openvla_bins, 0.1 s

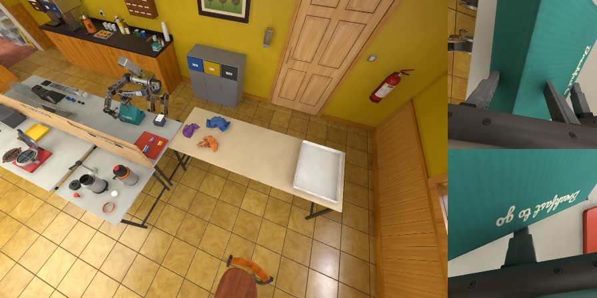R -1281 -376 2164, 59 44 67, 77 -9 -63, 0. L -1206 -539 2151, 0 55 84, -29 80 -53, 69. Base. Camera 1733, -1 -51 -86

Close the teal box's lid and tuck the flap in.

128 128 128 128 128 128 1 128 130 129 118 126 130 139 128 128 128
